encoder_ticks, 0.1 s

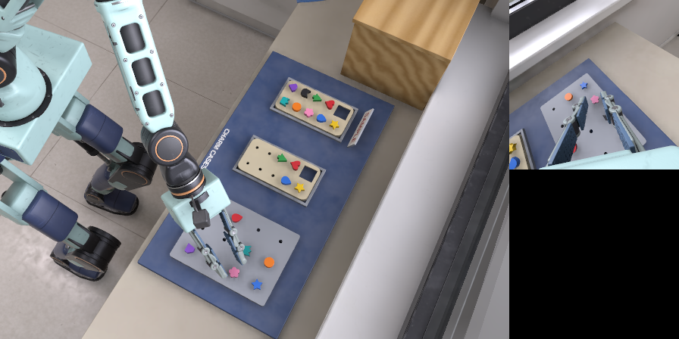R joints -32 35 -47 127 131 9 81, 547 -148 67, 51 -33 -80, -54 -84 0, 32. Torso joints 299. Camera 672 -401 1098, -13 39 -91, 94 35 2
1684,2446,1510,3490,3538,2152,2974,32,299

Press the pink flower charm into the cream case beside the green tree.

1702,2479,1519,3470,3544,2172,2978,32,299
